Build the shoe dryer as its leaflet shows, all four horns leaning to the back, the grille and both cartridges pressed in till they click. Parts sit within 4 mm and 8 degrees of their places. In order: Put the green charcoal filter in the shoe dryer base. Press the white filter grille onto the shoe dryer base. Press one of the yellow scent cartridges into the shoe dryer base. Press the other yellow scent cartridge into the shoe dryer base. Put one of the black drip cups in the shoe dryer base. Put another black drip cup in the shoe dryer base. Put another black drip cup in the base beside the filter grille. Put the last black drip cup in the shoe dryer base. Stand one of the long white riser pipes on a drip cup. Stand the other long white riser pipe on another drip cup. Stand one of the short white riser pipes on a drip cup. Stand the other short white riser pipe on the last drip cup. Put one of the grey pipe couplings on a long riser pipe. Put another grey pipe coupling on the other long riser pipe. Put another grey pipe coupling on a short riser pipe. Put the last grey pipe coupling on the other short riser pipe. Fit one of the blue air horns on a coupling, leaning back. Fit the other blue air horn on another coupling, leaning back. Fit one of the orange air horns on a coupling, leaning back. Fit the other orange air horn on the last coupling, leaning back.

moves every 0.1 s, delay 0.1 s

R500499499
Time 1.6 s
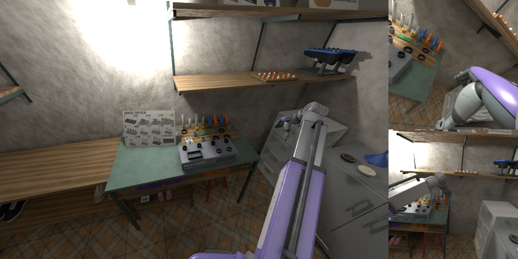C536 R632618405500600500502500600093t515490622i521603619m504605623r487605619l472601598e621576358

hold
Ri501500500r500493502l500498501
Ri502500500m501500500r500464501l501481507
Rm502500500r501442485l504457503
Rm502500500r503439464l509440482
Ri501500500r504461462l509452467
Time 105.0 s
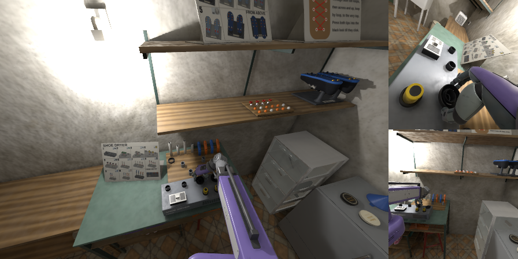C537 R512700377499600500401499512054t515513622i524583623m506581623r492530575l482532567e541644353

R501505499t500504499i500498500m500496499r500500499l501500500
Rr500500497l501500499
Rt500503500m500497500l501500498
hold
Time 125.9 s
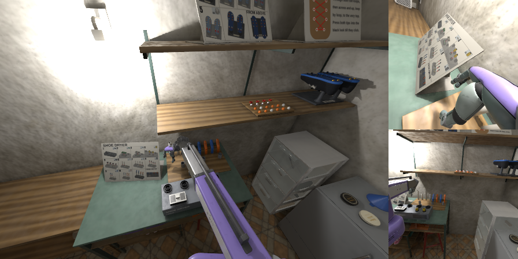C537 R451685417489598485422500562067t515507622i524588623m507589623r492531578l482532570e490633387

R482495550498516504500
R481495548498516504500
R484495544498515504500
R493496537499515504500
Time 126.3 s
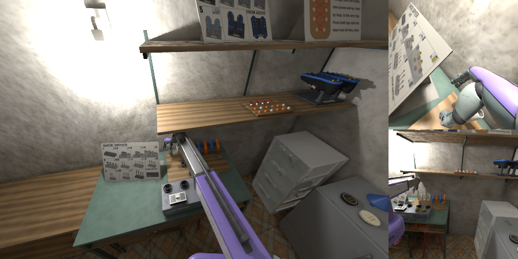C537 R444683438480597484438501578067t515507622i524588623m507589623r492531578l482532570e483633403

R503498531499515503500
R514502523499514503500
R520504517500513503500
R520504511500511503500
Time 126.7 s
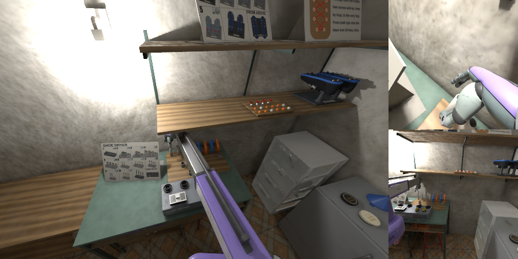C537 R442682451473595485453501588067t515507622i524588623m507589623r492531578l482532570e482633413

R516503506500508502500
R508502502
hold
R501499499
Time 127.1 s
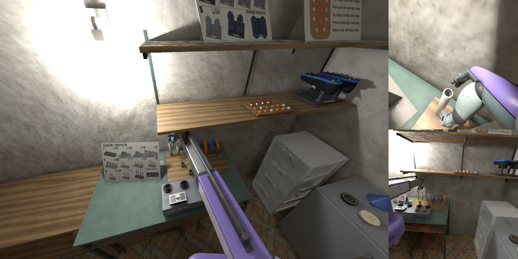C537 R449684456468594488466500594067t515507622i524588623m507589623r492531578l482532570e487636413

hold
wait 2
R501498498
hold
hold
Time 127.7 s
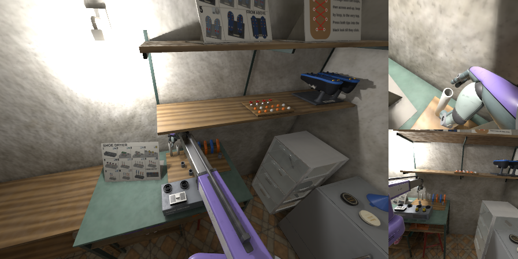C537 R450685456468594489466500594067t515507622i524588623m507589623r492531578l482532570e487636413

R500498499
hold
Ri500502500m500499500
R501500499t500503500i500498500m500496499
R500501499t500504500i500497500m500495499
R499503499i500496500m500495500
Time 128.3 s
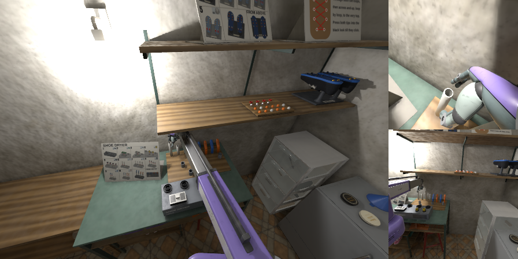C537 R449685456468594489466500594066t515507622i524589623m507588623r492531578l482532570e487636413

R499504498t499503500i500495500m500495500
R499505498i500495500m500495500
R499505498t500502500i500495500m500495500
R499504499t500503500i500495500m500495500
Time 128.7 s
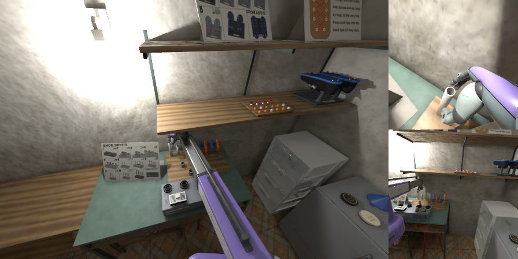C537 R449687455468594489466500594055t515511622i524583623m507581623r492531578l482532570e486638412

R499504499t500503500i500495500m500495500
R499504498t500503500i500495500m500495500
R499504498t500504500i500495500m500495500
R499503498i500495500m500495500
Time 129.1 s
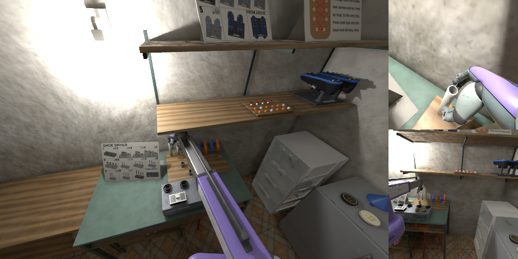C537 R448689455468594489466500594046t515515622i524577623m507575623r492531578l482532570e485640412

R500502499t500504500i500495500m500495500
R500501499t500503500i500495500m500495500
Rt500504500i500495500m500495500
Rt500504500i500495500m500495500
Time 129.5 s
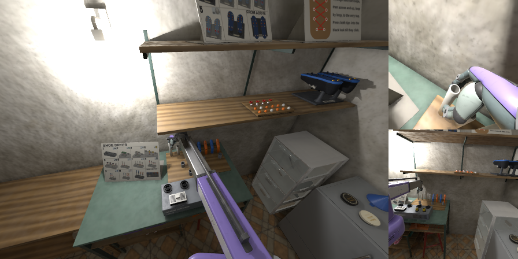C537 R447691455468594489466500594036t515519622i524570623m507568623r492531578l482532570e485641412

R501499499t500505500i500495500m500495500
Rt500505500i500495500m500495500
Rt500505500i500494499m500495500
Rt500505500i500495499m500495500
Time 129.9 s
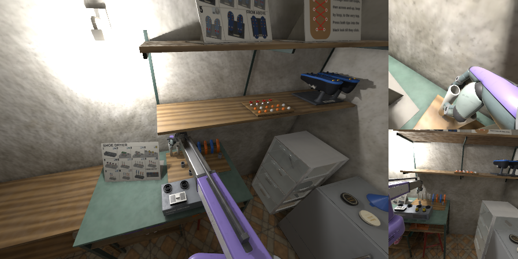C537 R447691455468594489466500594024t515524622i524564623m506562623r492531578l482532570e485641412

R501498499t499500500i500496499m499500500
Rt500502500i500503501m500499500
R501497499t500507498i499501500m500497498r500500499
R501495499t501512497i499498500m500494498r500499496l501500497
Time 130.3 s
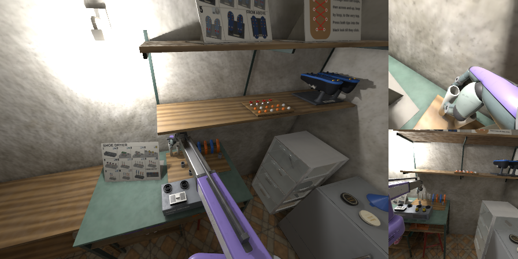C537 R447691455468594489466500594021t515525622i524561622m506561623r492531578l482532570e485641412

R501492499t501513496i499495499m499492497l502499496
R501488499t500510497i500496499m499493497r500499496
R501485499t500510497i499495499m500492497r500499496l502499496
R501484499t500511497r500499496l501499496
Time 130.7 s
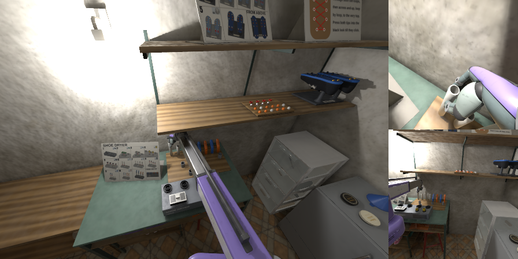C537 R447688455468594489466500594018t516527622i524561623m506560623r492530574l483531566e485639412

R501484499i499496499r500499496l501499496
R501490499r500499496l501500496
Rt501512497r500499496
Rr500499496l500500498
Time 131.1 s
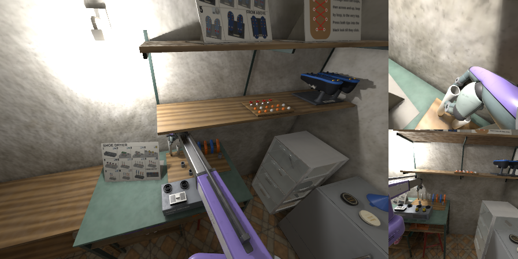C537 R447683455468594489466500594018t515527622i523561622m507560623r492529570l484530561e485635412

Rt501513496r500499496l500500498
R501498497t500513496r500500496
R502496488500498501500
R503493476500496500500l500501499
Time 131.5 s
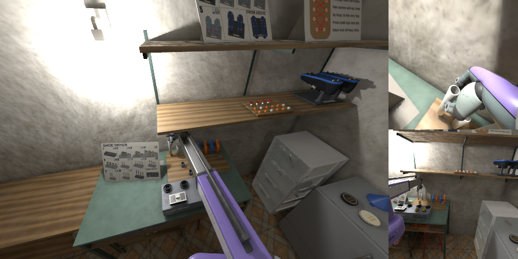C537 R447683454468594489466500594018t516527622i523561622m507560623r492528566l483530558e485635412

R505491463500493500500
R506489453500490500500m499492497r499501498
R507489448500489500500
R508488447499489500500
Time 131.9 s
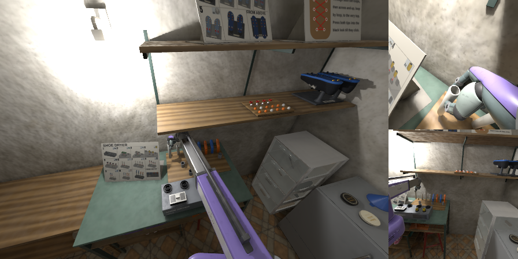C537 R449680439470594486456499590018t515527622i523561622m506560623r492529565l483531557e488632401

R507488447499488499500
R507488447499488499500
R507489446499488500500
R507488446499487500500
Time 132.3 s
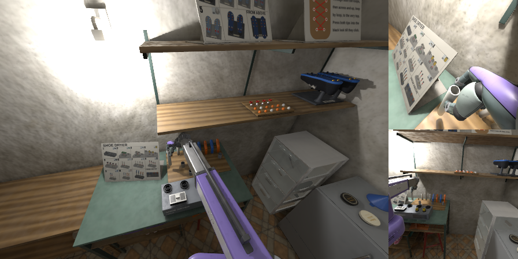C537 R452676417473594481442500581018t515527622i523561622m506560623r492529565l483531557e493628384

R507487448500486500500
R506486448500486500500
R505483449499484499500
R504481452499483499500
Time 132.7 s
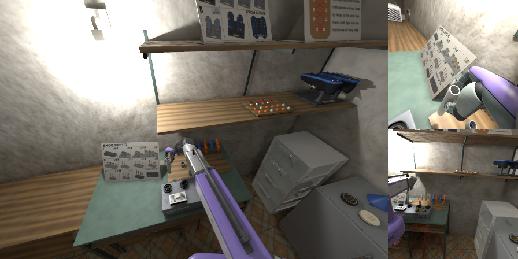C537 R454672398477595477429500571018t515527622i523561622m506560623r492529565l483531557e497624368

R504481458499482500500
R503482464499482500500
R501487470499482500500
R499492474499481500500
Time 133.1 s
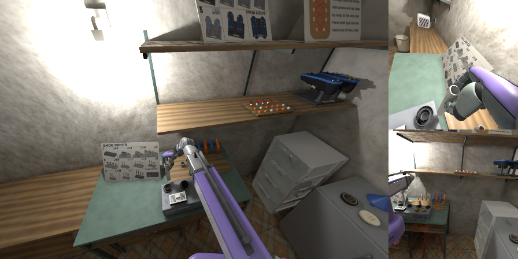C537 R459666377485595472413501550018t515527622i523561622m506560623r492529565l483531557e502620357

R499497476499481500500
R498502479500482500500
R498504483500485500500
R499504488499489500500
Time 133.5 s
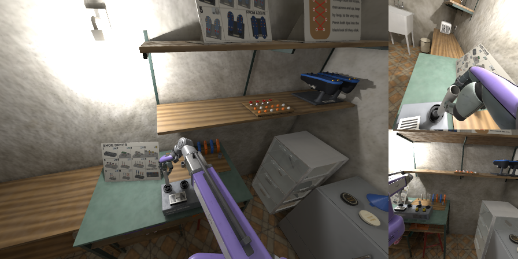C537 R458666367493595469403501526018t515527622i523561622m506560623r492529565l483531557e500619356

R500502494
R501500498
R501499499500500500500
hold
hold
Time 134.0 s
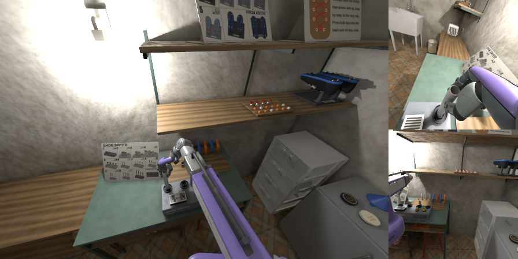C537 R458667365495595468402501519018t515527622i523561622m506560623r492529565l483531557e499620356

hold
R501499500
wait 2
R501500500
R501501500
R502503501
R502506500
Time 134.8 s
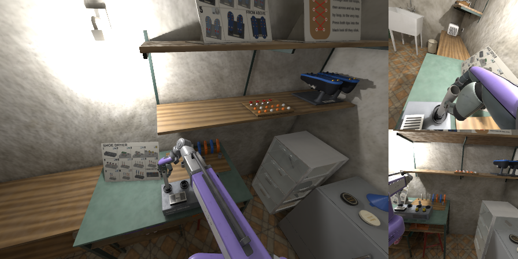C537 R458667365495595468402501519018t515527622i523561622m506560623r492529565l483531557e498620356

R501508500
R501509499500503500500
R502508500500507500500t499512496r500500498
R502507500501511500500
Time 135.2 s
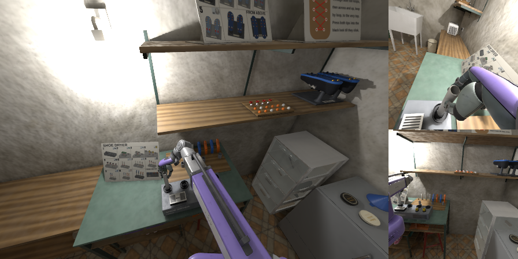C537 R458671365495595468402501521018t515527622i523561622m506560623r492529565l483531557e499623356

R502506499501513500500
R502505499500510500500
R502503499500506500500
hold
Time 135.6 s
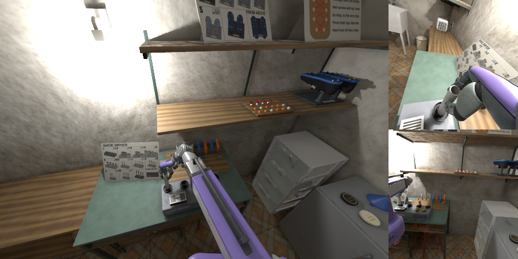C537 R458674365490595469407501535018t515527622i523561622m506560623r492529564l483531556e501626351

hold
hold
R501500500t500506498i500498499m500496498r500500499
Rt501500500i500499500m500500499r500500501
Rt500499500i500501500m500501500r499500500
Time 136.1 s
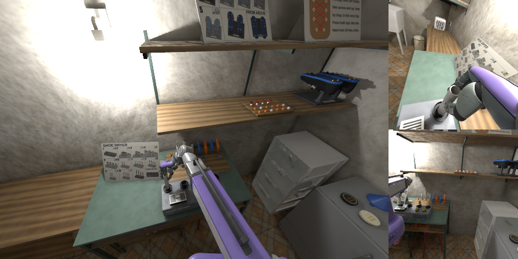C537 R458674366489595470407501537018t515527622i523560622m506560623r492529564l483531556e501626350

Rr500500499
Rt499499500i500501500m500501500r500500499
Ri500502500m500501500
Rt500495500i500505500m500506500r500500501l500500501
Rt500493500i500511500m500511500r500500503l500500502
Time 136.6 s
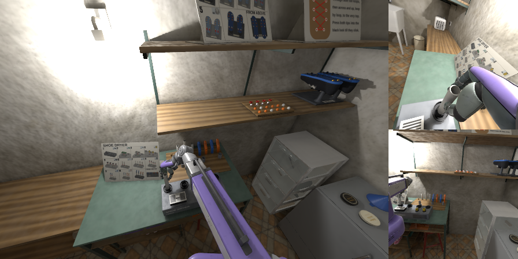C537 R458674366489595470407502537023t514525622i523563623m506562623r492529565l483531557e501626351

Rt500495500m500511500r499502509l500500509
Rt500499500m500506500l500500506
Rr500501506l500501509
Rt501502500r500501504
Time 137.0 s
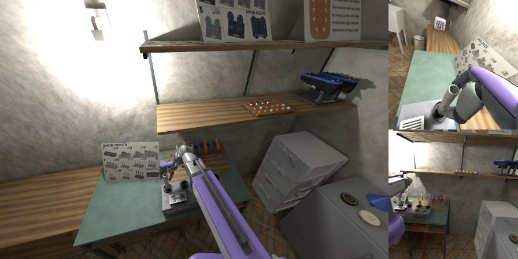C537 R458674366489595470407502537038t514519622i523573623m506573623r491530572l483531563e501626351

Rt501502500r500501503l500501506
Rr500501503l500501502
Rt500499500i500502500m500502499l500501502
R501495502t500496500i500504500m500505499l500501502
R503490505i500504500m500504500
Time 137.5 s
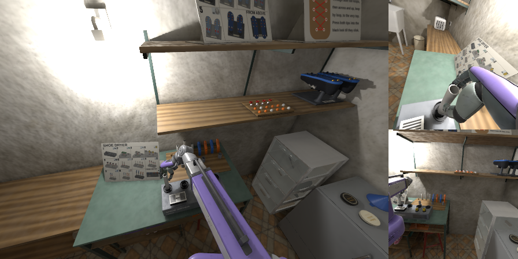C537 R458674366489595470407501537037t515521622i523574623m506573623r492531578l482532569e501626351

R504485509
R505482511
R506482514500502500500
R508484518501505500500
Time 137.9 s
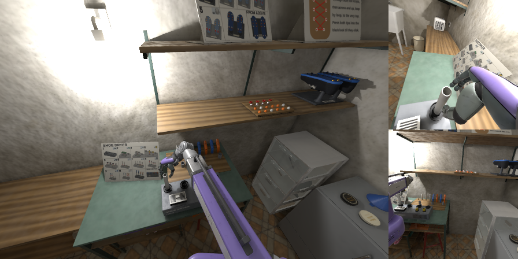C537 R459670368489595470407501537044t515518622i524577623m506577623r492531579l482532570e502622354

R510494523501509500500
R510504527501513500500
R510514534501516500500
R510519542500517500500
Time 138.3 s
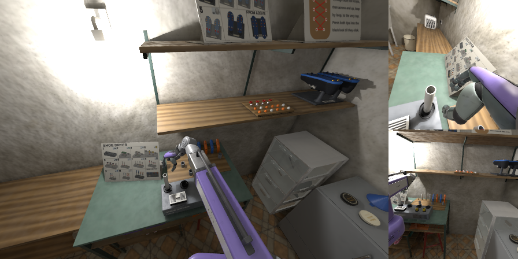C537 R463666378486595472412501548045t515518622i523577623m506577623r492531579l482532570e505620359

R509520548499517501500
R507517552499515501500
R506513552500513501500
R506511553500512501500
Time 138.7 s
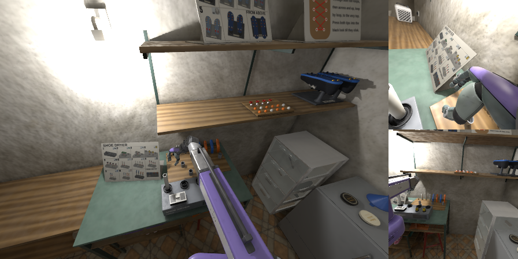C537 R465673395480594474424502565045t515518622i523577623m506577623r492531579l482532570e507626371

R506509554500512502500
R506509554500511502500
R506509554500511501500
R506508553500511501500
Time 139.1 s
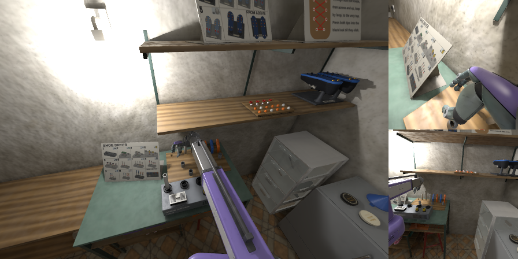C537 R464677422473594477437501577045t515518622i523577623m506577623r492531579l482532570e505629390

R508507553501511501500
R509506554501511501500
R513505551501511500500
R518504546501510499500
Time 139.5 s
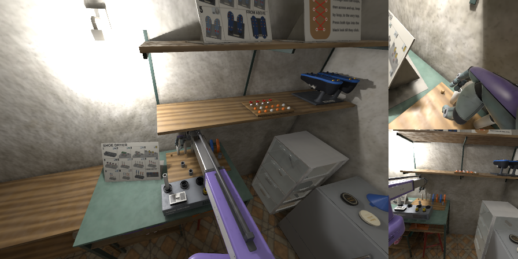C537 R467680444469593480449501586045t515518622i523577623m506577623r492531579l482532570e506632408

R523505536502510499500
R526506526502509499500
R525506516502508499500
R521505509501506499500
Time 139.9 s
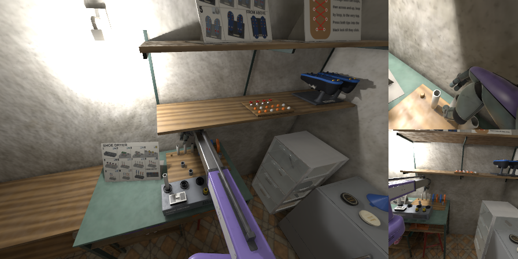C537 R475683461468594486461501592045t515518622i523577623m506577623r492531579l482532570e511634419

R513503504
hold
hold
hold
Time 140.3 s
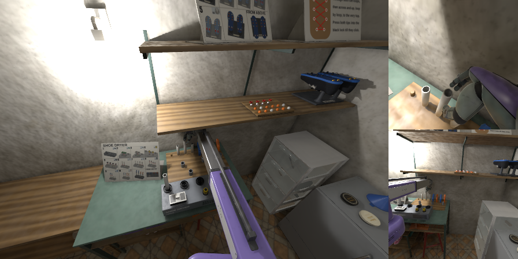C537 R481685464468594488466500594045t515518622i523577623m506577623r492531579l482532570e514636420

hold
hold
hold
R501498498
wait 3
R499505498t500504500i500497500m500497500
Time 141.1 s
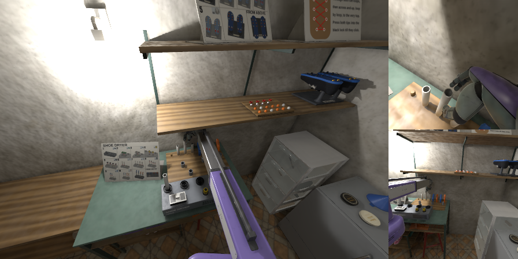C537 R481684463468594488466500594045t515518622i523577623m506577623r492531579l482532570e514636419

R497511497501500500500t500506500i500495500m500494500
R496514497
R496512497t500504500i500496500m500494500
R498507498t500503500i500496500m500494500
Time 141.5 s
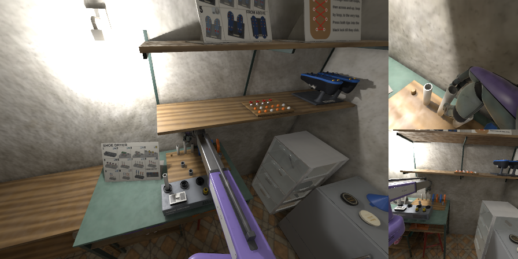C537 R479689463468594489466500594034t515523622i523573623m506572623r492531579l482532570e513639419

R499503499t500503500i500496500m500494500
Rt500504500i500496500m500494500
Rt500504500i500496500m500494500
Rt500504500i500496500m500494500
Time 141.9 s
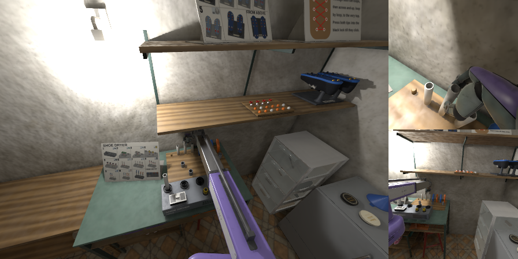C537 R479691463468594489466500594024t515527622i523568623m506564623r492531579l482532570e512642418

Rt500501500i500496500m500499500
R501498499t500499500i500496500
R501495498i500496500
R501492498i500496499
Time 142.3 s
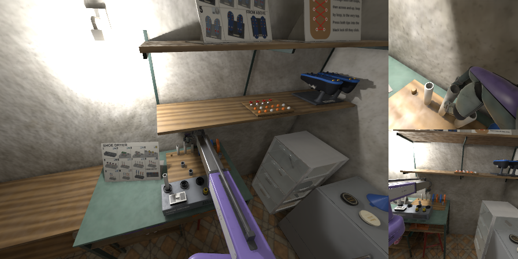C537 R479691463468594489466500594022t515526622i524563623m506563624r492531579l482532570e512642418

R501488499i500495499
R501486499
R501484499t500505499i500502500m500497499r500500499
R501484499t501511497i499500500m500495498r500499496l501499498
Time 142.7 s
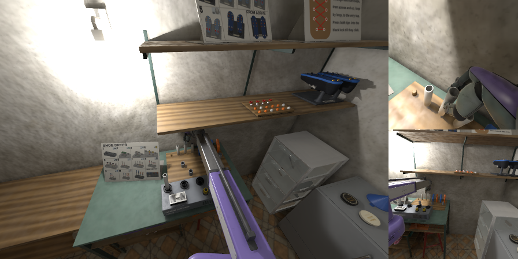C537 R479687462468594489466500594021t515525622i524560622m506563623r492531579l482532570e512638418

R501489500t501508498i500501500m500496499l501499496
Ri499498499r500499496
Rt500507498i499496499m500495498r500499496l501499496
Rt500508498r500499496l501499496
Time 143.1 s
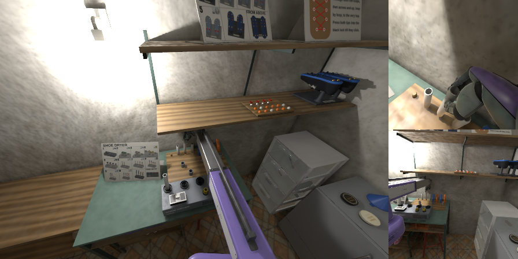C537 R479683463468594489466500594019t516528622i523562622m506562623r492530575l483531566e512635418

R501498497r500499496
R502496488500498500500r500499496l501500496
R504493478500496500500r500499496
R506489465500493500500
